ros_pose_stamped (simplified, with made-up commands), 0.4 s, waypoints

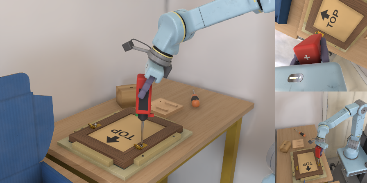R 466 117 197, 35 27 -90, 61 -79 0, 41. Camera -101 826 543, 59 -72 -37, -77 -64 2
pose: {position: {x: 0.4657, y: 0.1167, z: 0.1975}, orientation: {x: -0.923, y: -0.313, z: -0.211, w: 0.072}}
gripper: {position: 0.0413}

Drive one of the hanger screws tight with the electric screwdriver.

pose: {position: {x: 0.4656, y: 0.1171, z: 0.1915}, orientation: {x: -0.924, y: -0.313, z: -0.208, w: 0.069}}
gripper: {position: 0.0317}
